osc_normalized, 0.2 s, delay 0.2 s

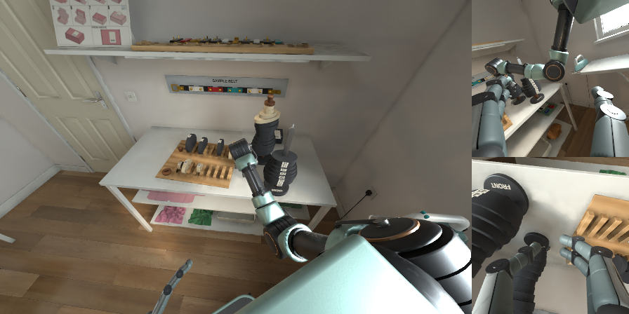R 603 -330 201, 36 -36 -86, 43 88 -19, 29, tips 0 -24 145, 12 22 147, -12 22 147. L 193 18 309, 15 -99 5, -90 -16 -40, 126, tips 0 75 145, 12 -74 147, -12 -74 147. Base. Head -26 43. Camera 122 -36 784, 66 -32 -68, -44 -90 0

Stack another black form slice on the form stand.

[0.004, -0.004, -0.004, 0.002, 0.003, 0.000, 0.54, 0.000, 0.000, 0.000, 0.000, 0.000, 0.000, 0.000, 0.000, 0.000, 0.005, -0.004, -0.001, 0.002, 0.004, 0.000, -1.00, 0.000, 0.000, 0.000, 0.000, 0.000, 0.000, 0.000, 0.000, 0.000, 0.357, -0.060, 0.050, 0.000, 0.000]
